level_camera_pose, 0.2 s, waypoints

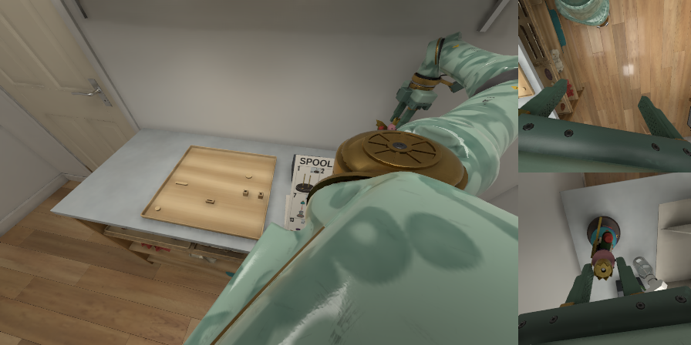R 496 339 549, 0 100 -1, -10 -1 -100, 37. L -397 225 -123, 0 100 0, -57 0 -82, 110. Base. Head -55 48. Camera 601, 0 74 67, 100 0 0
R624585387500600499490499400037 L401556219500600500443500418110 B500500500 E500500

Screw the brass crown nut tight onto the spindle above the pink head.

R624585387501600499537499407037
